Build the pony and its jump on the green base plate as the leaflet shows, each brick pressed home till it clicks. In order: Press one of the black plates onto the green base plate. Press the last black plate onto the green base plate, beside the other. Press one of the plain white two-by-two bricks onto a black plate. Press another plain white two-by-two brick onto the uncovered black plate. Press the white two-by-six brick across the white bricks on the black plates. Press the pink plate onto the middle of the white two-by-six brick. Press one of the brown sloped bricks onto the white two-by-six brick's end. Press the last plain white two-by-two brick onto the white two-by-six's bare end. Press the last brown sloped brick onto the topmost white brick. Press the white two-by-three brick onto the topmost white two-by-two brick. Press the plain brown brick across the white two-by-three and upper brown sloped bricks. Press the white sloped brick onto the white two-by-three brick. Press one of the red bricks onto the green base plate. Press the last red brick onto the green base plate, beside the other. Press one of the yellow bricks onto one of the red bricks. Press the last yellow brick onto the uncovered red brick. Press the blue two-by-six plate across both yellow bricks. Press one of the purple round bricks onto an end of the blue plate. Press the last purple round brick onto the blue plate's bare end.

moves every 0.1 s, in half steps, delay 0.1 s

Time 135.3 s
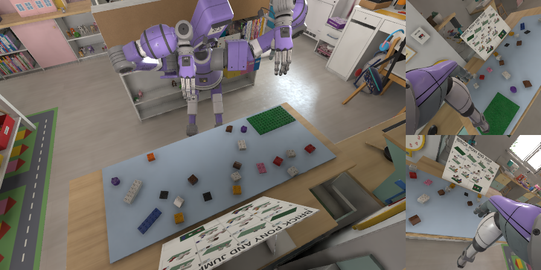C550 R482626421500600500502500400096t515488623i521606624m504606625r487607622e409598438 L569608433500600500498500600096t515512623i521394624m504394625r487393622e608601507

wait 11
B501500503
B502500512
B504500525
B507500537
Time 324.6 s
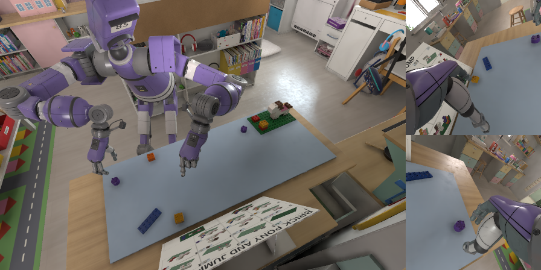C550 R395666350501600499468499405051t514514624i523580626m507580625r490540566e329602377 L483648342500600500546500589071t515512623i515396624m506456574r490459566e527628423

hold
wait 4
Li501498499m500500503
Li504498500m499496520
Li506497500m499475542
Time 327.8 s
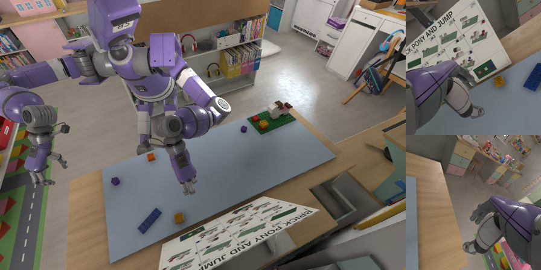C550 R359648331500600500468500405051t514514624i523580626m507580625r490540566e303595396 L477657323499600500446500584051t515486625i524420625m506420625r490460566e505641396

L494514480500464497500
L494514480500464497500
L494514480500464500500
L491512481500464500500e472484471
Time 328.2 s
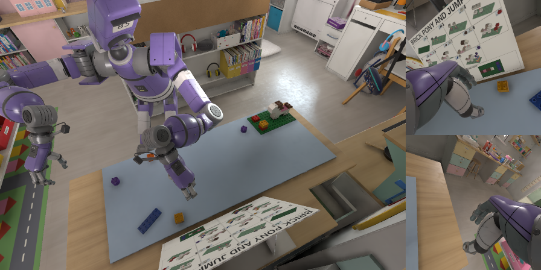C550 R359648331500600500468500405051t514514624i523580626m507580625r490540566e303595396 L475660318500600500425500566051t515486625i524420625m506420625r490460566e496642390

L491514481500464500500e488458469
R500502500 L494512480500464500500e495448470
L495514479500462500500e486448468
L495514479500464500500e479456470
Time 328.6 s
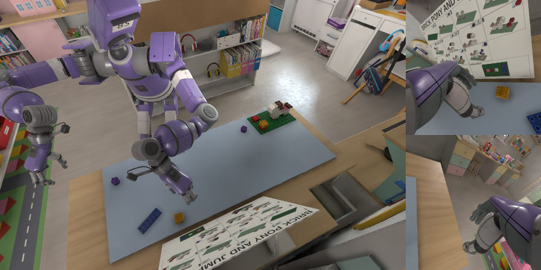C550 R359649331500600500468500405051t514514624i523580626m507580625r490540566e303595396 L474663314500600500409500542051t515486625i524420625m506420625r490460566e493632383

L494512480500464500500e471466473
L494514480500462500500e461472472
L492514479500464500500e455476472
L492516479499464499500e450484475
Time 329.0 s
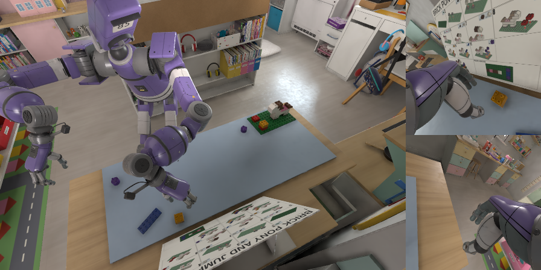C550 R359649331500600500468500405051t514514624i523580626m507580625r490540566e303595396 L472666310500600501401500515051t515486625i524420625m506420625r490460566e485626376

L492518479499464499500
L494518478499464501500
L494520478499464501500
L492522479500464500500
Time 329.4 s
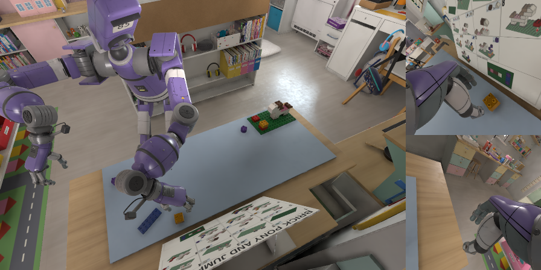C550 R359649331500600500468500405051t514514624i523580626m507580625r490540566e303595396 L471670305499600500401499487051t515486625i524420625m506420625r490460566e470623371

L494528486499474499500
L497528492499488499500
L501522496
hold
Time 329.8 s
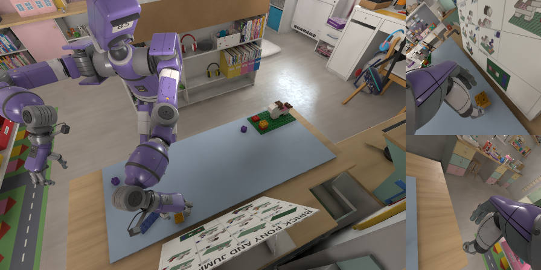C550 R359649331500600500468500405051t514514624i523580626m507580625r490540566e303595396 L470675302499600500404499471051t515486625i524420625m506420625r490460566e456620369

hold
hold
L500514500501498499500t500498500i500502500m500502500e459490503
L501522501t500495500i500505500m500505500e446486502
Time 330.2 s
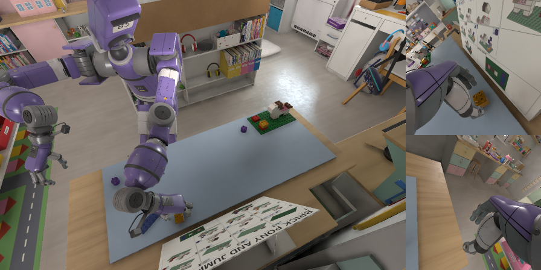C550 R360649331500600500468500405051t514514624i523580626m507580625r490540566e303596396 L470676302500600500404500472051t515486625i524420625m506420625r490460566e453619369

L499516501t500495500i500505500m500505500e470492502
L500504500499500499500t500495500i500505500m500505500e492498500
Lt500495500i500505500m500505500
L500500500t500495500i500505500m500505500
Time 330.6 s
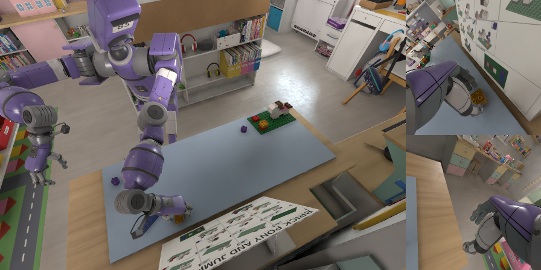C550 R360648331500600500468500405051t514514624i523580626m507580625r490540566e303595396 L470679302500600500404500471039t515480625i524426625m506427625r490460566e449618369

Lt500495500i500505500m500505500
L500502500t500495500i500505500m500505500
L500510503500498500500t500495500i500505500m500505500e526520505
L502510504t500494500i500505500m500505500e531524502
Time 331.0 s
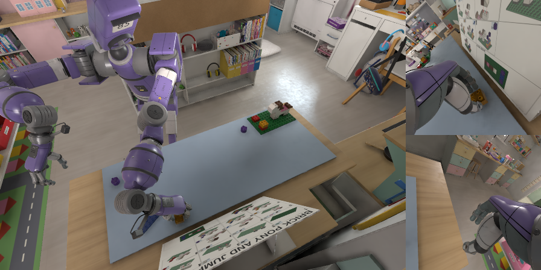C550 R359649331500600500468500405051t514514624i523580626m507580625r490540566e303595396 L470679302500600500404500471027t515475625i524433626m506433625r490460566e451620369

Lt500495498i500502499m500502499e516512504
Lt500490497i500502499m500502499r500500498
L499508501r500500497
Lt500491498
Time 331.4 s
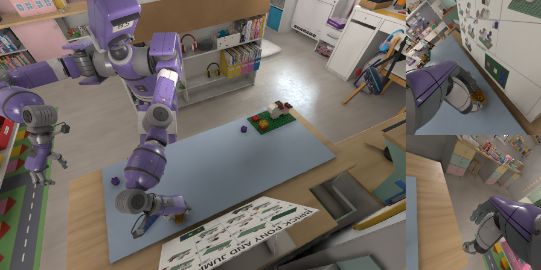C550 R359649331500600500468500405051t514514624i523580626m507580625r490540566e303595396 L470680302501600500405500470025t516474624i524434625m506434625r490460565e452621370

hold
L501506501
L503488503501504501500
L506468505500508500500
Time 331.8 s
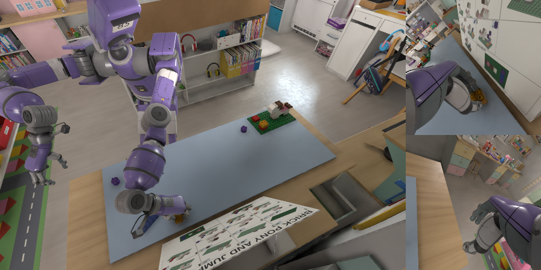C550 R359649331500600500468500405051t514514624i523580626m507580625r490540566e303595396 L470679302501600500404500471024t516473624i524434625m506434625r490460563e455622370

L516464515499514501500i499503499m500502499r500499499e604524515
L522470529499520501500t500497499i499503499m500502499e618508520
L527480542501522501500t499505502i500499501m500500501r500500503e614494524
L518490528503514500500t499502502i501501501m500502501e564490516
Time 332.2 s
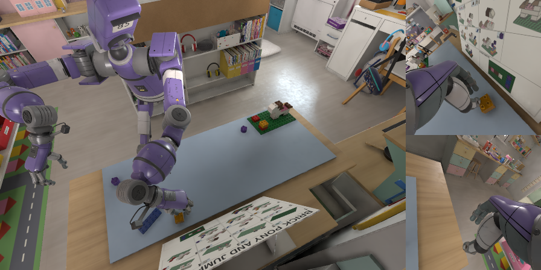C550 R359649331500600500468500405051t514514624i523580626m507580625r490540566e303595396 L474672307501600498402500482013t516465622i523438624m506437624r490459563e478625374

Lt499500502m500503501
L499500501501502501500t500496500i500504500m500504500
Lt500495500i500504500m500505500
Lt500495500i500504500m500505500
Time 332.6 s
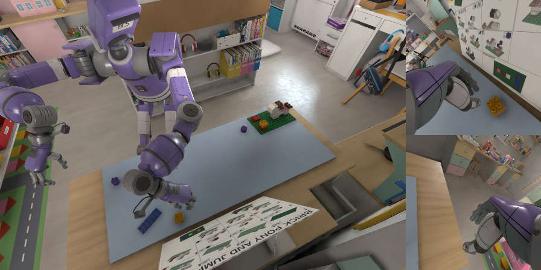C550 R359649331500600500468500405051t514514624i523580626m507580625r490540566e303595396 L475672309500600499401500487011t515466624i524439625m506440625r490459566e481624375

Lt500496500i500505500m500505500
Lt500495500i500505500m500505500
Lt500495500i500505500m500505500
L499494499500504500500t500507500i500495500m500493500
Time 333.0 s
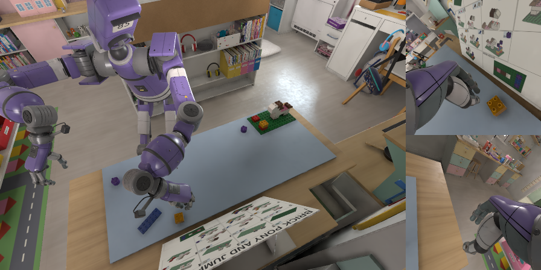C550 R359649331500600500468500405051t514514624i523580626m507580625r490540566e303595396 L475672309500600499401500487000t515460625i524445625m506447625r490459566e481624375

L497482497500510500500t500514500i500487500m500486500
L497478494500518500500t500519500i500482500m500481500
L497484494500526500500t500519500i500482500m500482500
L496494493500532500500t500514500i500486500m500486500
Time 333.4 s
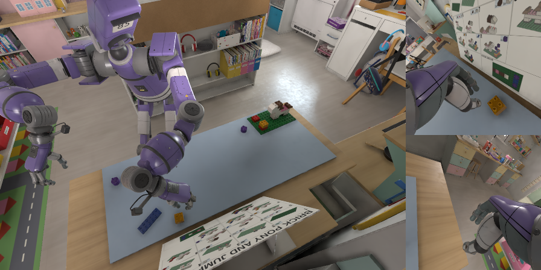C550 R359649331500600500468500405051t514514624i523580626m507580625r490540566e303595396 L474668309500600499400500497029t515475625i524431625m506431625r490459566e484623375

L494500492500536500500
L496504493500536500500
L496504493500536500500
L496502493500536500500
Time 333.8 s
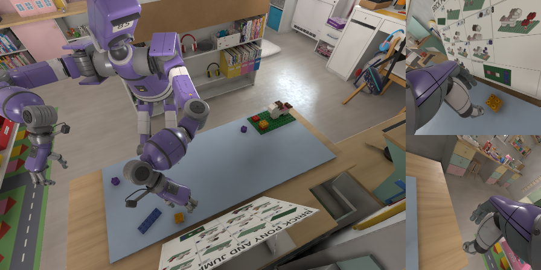C550 R359649331500600500468500405051t514514624i523580626m507580625r490540566e303595396 L473668307500600499403500524050t515486625i524420625m506420625r490459566e489623378

L496502493500534500500
L496504493500534500500e526494513
L496504493500536500500
L496502493500536500500
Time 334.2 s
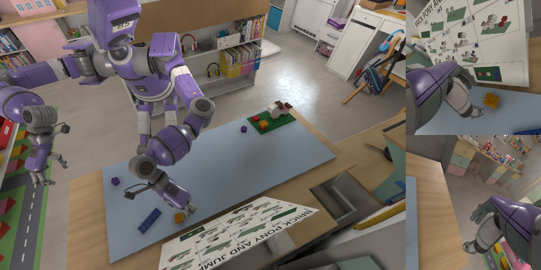C550 R359649331500600500468500405051t514514624i523580626m507580625r490540566e303595396 L472669305501600500412501548051t515486625i524420625m506420625r490459566e494622380

L497504494501536501500
L497504494500536503500
L496504496499534501500
L497506494500534500500
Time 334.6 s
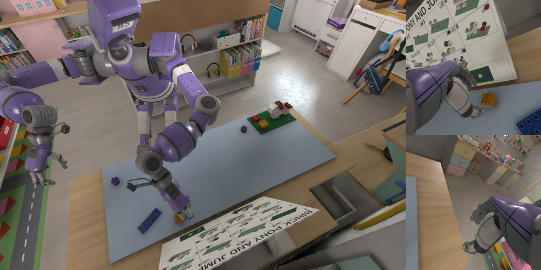C550 R359649331500600500468500405051t514514624i523580626m507580625r490540566e303595396 L472670304500600500429500570051t515486625i524420625m506420625r490459566e499623384

L496506493500536500500
L497506494500536500500
L497506494500534500500e519492512
L497506494499534501500
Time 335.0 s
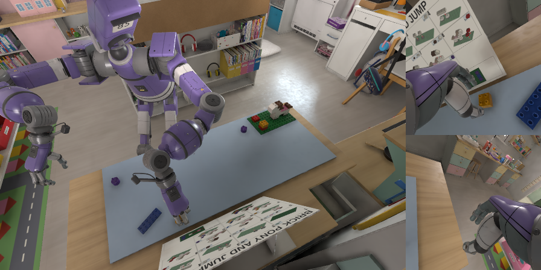C550 R359649331500600500468500405051t514514624i523580626m507580625r490540566e303595396 L471671303501600500450500587051t515486625i524420625m506420625r490459566e503622386

L496508496499536501500
L497514497500530500500
L500522497500518500500
L500522497500508500500
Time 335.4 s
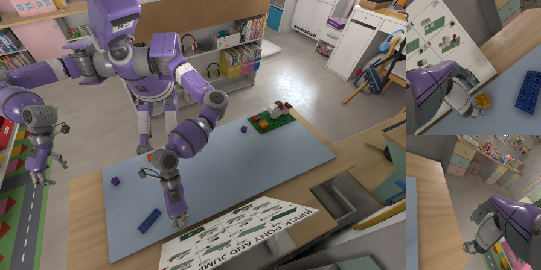C550 R359649331500600500468500405051t514514624i523580626m507580625r490540566e303595396 L470673302500600500472500596051t515486625i524420625m506420625r490459566e506623389

L499512499
hold
hold
L501518501501500501500t500496500i500502500m500502500
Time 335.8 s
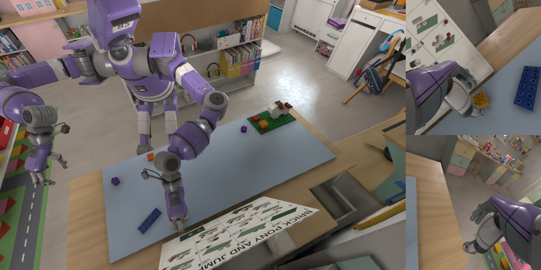C550 R359649331500600500468500405051t514514624i523580626m507580625r490540566e303595396 L470676302500600500474500597051t515486625i524420625m506420625r490459566e506624389

L503532503t500494500i500505500m500505500
L503532503t500494500m500505500
L500520500t500495500i500505500m500505500
L500512500t500495500i500505500m500505500
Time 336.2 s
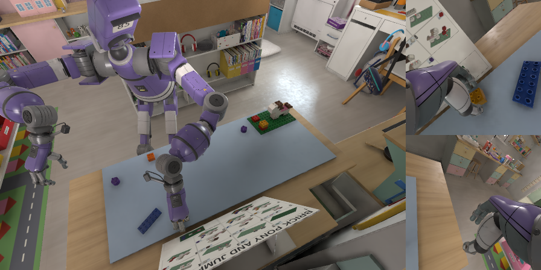C550 R359649331500600500468500405051t514514624i523580626m507580625r490540566e303595396 L470681302500600501474499597040t515480625i524425625m506425625r490459566e505626389

Lt500495500i500505500m500505500
Lt500495500i500505500m500505500
Lt500495500i500505500m500505500
Lt500499500i500505500m500505500
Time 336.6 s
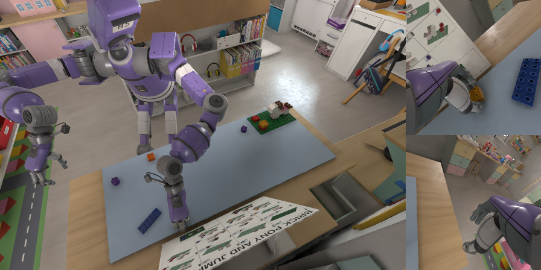C550 R359649331500600500468500405051t514514624i523580626m507580625r490540566e303595396 L470682302500600500474500597030t515475625i524431626m506431625r490459566e505627389

Lt500493498i499503499m500503499
Lt502480494i499508498m500507497r500500497
Lt503469489i498512496m499512495
Lt503468488i498515495m499514494r500500497
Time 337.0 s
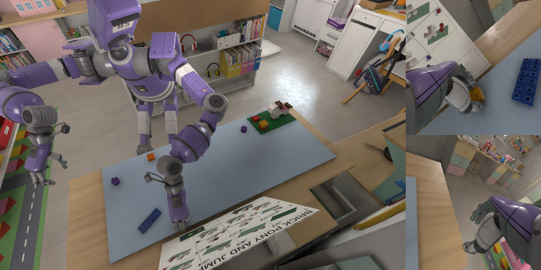C550 R359649331500600500468500405051t514514624i523580626m507580625r490540566e303595396 L470682302500600500474500597027t515474624i524432625m507432625r490459564e505626389

Li498516495m499515493r500500497
L500496500
L501478501m500515494r500500497
L506460508500504500500r500499497
